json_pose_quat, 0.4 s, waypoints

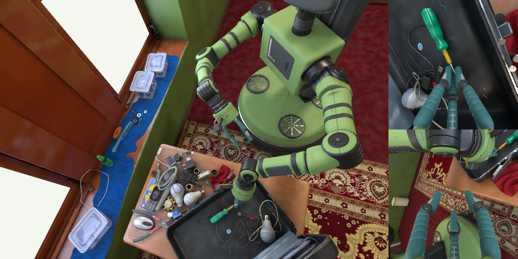R 426 219 196, -19 80 -56, 97 5 -25, 55. L 561 392 25, 36 23 -90, 10 -97 -21, 8. Camera 624 505 1042, -5 -44 -89, -88 44 -17
{"right": {"position": [0.426, 0.219, 0.196], "rotation": [0.408, -0.648, -0.601, -0.229], "gripper": 0.055}, "left": {"position": [0.561, 0.392, 0.025], "rotation": [0.114, -0.975, -0.027, -0.189], "gripper": 0.008}}

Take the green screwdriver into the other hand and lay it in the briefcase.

{"right": {"position": [0.427, 0.219, 0.196], "rotation": [0.408, -0.649, -0.600, -0.229]}, "left": {"position": [0.560, 0.392, 0.025], "rotation": [0.114, -0.976, -0.022, -0.182], "gripper": 0.028}}
